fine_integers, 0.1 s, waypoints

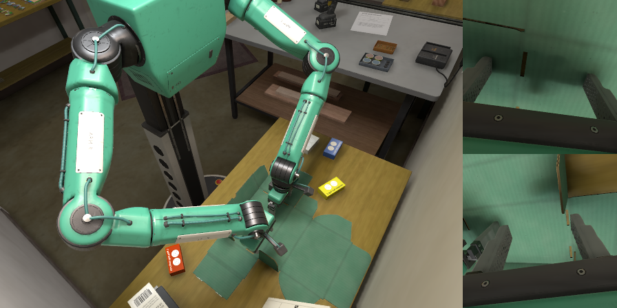R 537 -215 969, 1 23 -97, 1 -97 -23, 71. L 490 -28 875, 0 0 -100, 2 -100 0, 110. Base. Camera 758 -548 1843, -45 48 -76, 79 61 -8
53683,-21538,96881,-29118,-76,-137,7059,49023,-2787,87478,31404,290,-70,10978,0,0,0

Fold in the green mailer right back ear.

51027,-27338,97420,-30170,-65,-18,9515,48971,-2707,87036,31487,169,-195,11000,-24,-5,1
